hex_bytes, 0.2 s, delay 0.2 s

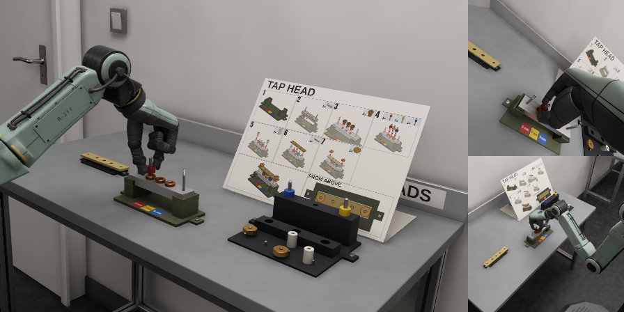R -161 360 1082, 3 100 3, 62 -4 78, 11, tips 19 34 149, 21 73 151, 9 54 75, -13 52 68. Camera 453, 2 29 96, 100 -6 0

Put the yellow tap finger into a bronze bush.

62E8A2726800800800C517FF7AF8007F18688008007F38368007DA85C
